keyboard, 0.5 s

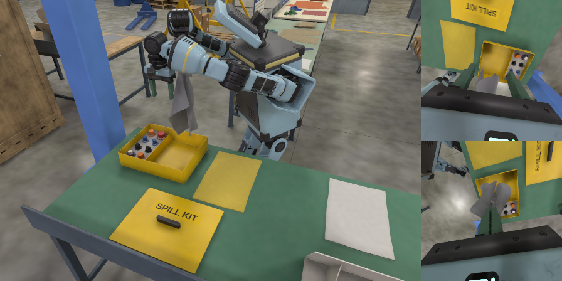R -123 466 1186, 1 100 0, -38 0 -93, 2. L -201 513 1016, 1 100 0, -92 1 39, 70. Base. Camera 996, -1 59 81, 100 1 0

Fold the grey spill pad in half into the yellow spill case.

R> x1
